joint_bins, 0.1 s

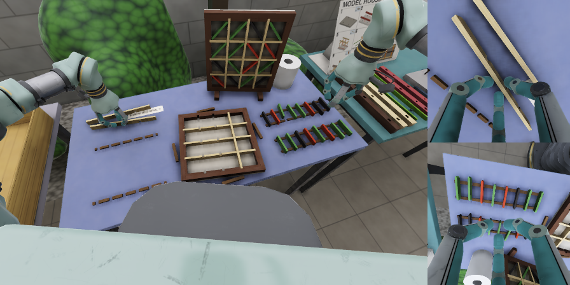R joints 87 49 -82 83 -132 117 84, 553 -347 178, 0 0 -100, 0 100 0, 20, tips 0 -18 147, 16 9 146, -16 9 146. L joints 71 54 -84 76 -127 93 10, 534 418 26, 0 0 -100, 96 27 0, 21, tips 0 19 147, 16 -9 147, -16 -10 147. Torso joints 377. Base. Camera 96 5 598, 54 4 -84, 7 -100 0

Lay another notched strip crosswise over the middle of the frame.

128 128 128 128 128 128 128 36 128 128 128 128 128 128 128 128 128 128 128 128 128 128 128 128 38 128 128 128 128 128 128 128 128 128 128 128 128 128
